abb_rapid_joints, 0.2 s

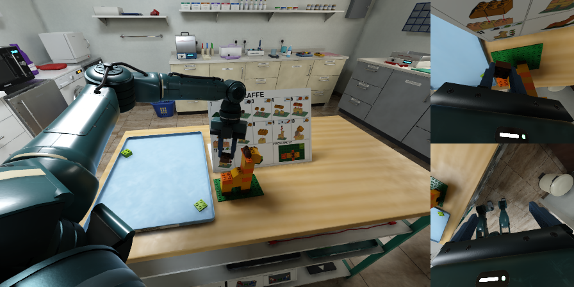R joints 124 44 -96 99 117 -104 56, 422 -201 316, 0 0 -100, 0 -100 0, 110. L joints 103 43 -111 82 111 -87 53, 495 253 112, -20 -5 -98, 30 -95 -1, 30. Torso joints 380. Base. Camera 103 47 483, 68 43 -59, 54 -84 0
T_ROB_R: MoveAbsJ [123.6,44.5,-95.7,98.8,116.7,-103.8,56.5], vmax, fine, tool0;
T_ROB_R: g_MoveTo 110.0;
T_ROB_L: MoveAbsJ [103.5,42.5,-110.9,81.9,110.9,-87.4,53.0], vmax, fine, tool0;
T_ROB_L: g_MoveTo 30.5;
Set_torso [379.8];
Set_base [0.0,0.0,0.0];

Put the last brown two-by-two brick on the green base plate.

T_ROB_R: MoveAbsJ [123.6,44.4,-95.7,98.8,116.8,-103.9,56.4], vmax, fine, tool0;
T_ROB_L: MoveAbsJ [101.1,36.7,-110.2,77.2,112.4,-84.4,62.9], vmax, fine, tool0;
T_ROB_L: g_MoveTo 0.0;
Set_base [-0.1,0.0,0.0];
